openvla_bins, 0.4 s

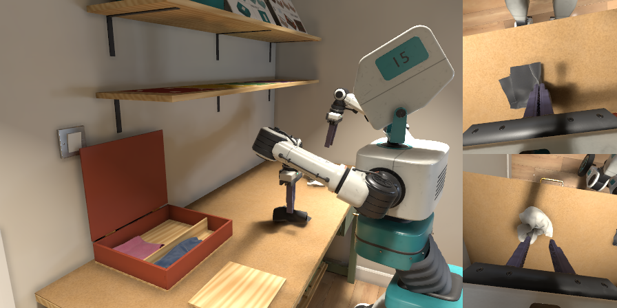R 502 -52 1713, -14 93 33, -50 22 -84, 50. L 233 219 1314, 2 97 25, -50 23 -83, 3. Base. Camera 596, -1 -97 -25

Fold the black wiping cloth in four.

128 128 128 128 128 128 100 121 147 120 127 128 129 8 128 128 128
